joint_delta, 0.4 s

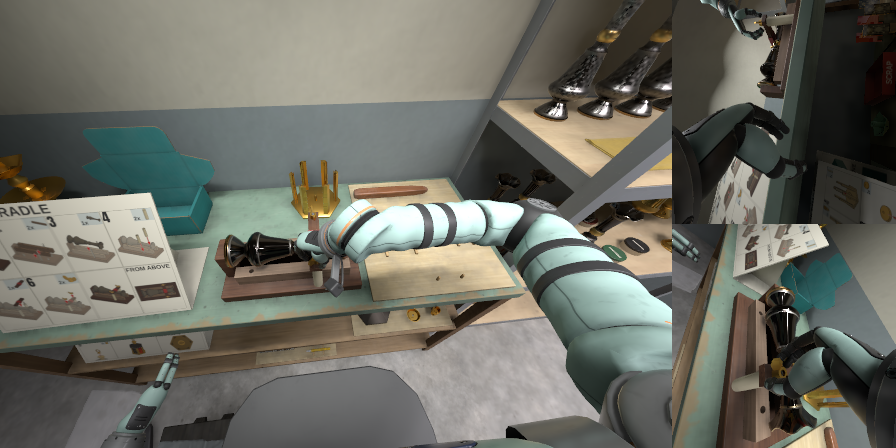R joints 68 40 -65 128 70 -89 72, 383 8 955, 8 -4 -100, 62 79 1, 26, tips 14 19 104, 17 57 105, 3 59 105. L joints 13 72 -100 103 -59 -108 146, 245 370 758, 84 22 -50, -53 59 -61, 44, tips 13 -10 104, 17 -67 105, 3 -67 105. Torso joints 262. Base. Head -6 44. Camera 127 -8 1384, 63 -8 -77, -11 -99 1

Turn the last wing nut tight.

R500500500500500500500515t499493500i500509501m500508500 Lt500500500 B500500500
